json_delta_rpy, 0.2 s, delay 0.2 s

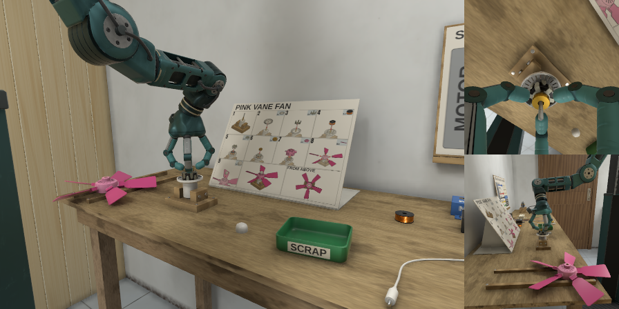R 427 -221 871, -1 -1 -100, -46 -89 1, 37, tips 0 -27 136, 23 13 136, -23 13 136. Base. Camera -331 -291 1035, 99 -5 -16, -6 -100 -3

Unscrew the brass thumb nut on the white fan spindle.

{"arm": {"position": {"x": -0.4, "y": 0.4, "z": -0.6}, "rotation": {"roll": 0.1, "pitch": 0.4, "yaw": -25.5}, "grip": 0.18, "thumb": {"thumb_x": 0.0, "thumb_y": 2.0, "thumb_z": 0.0}, "index": {"index_x": -2.0, "index_y": -1.0, "index_z": 0.0}, "middle": {"middle_x": 2.0, "middle_y": -1.0, "middle_z": 0.0}}}
